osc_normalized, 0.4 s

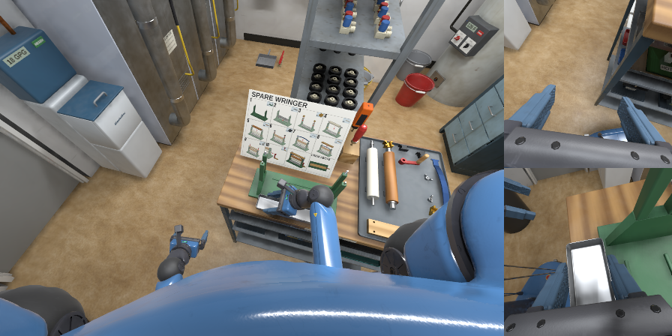R 374 -124 920, 29 61 -74, 90 -43 0, 57. L 334 193 823, 66 -13 -74, -27 -96 -8, 94. Base. Camera 96 -10 1682, 50 -8 -86, -16 -99 0

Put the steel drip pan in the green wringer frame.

[0.079, -0.051, -0.020, -0.008, -0.002, 0.000, -0.01, 0.000, 0.000, 0.000, 0.000, 0.000, 0.000, -1.00, 0.000, 0.000, 0.000]
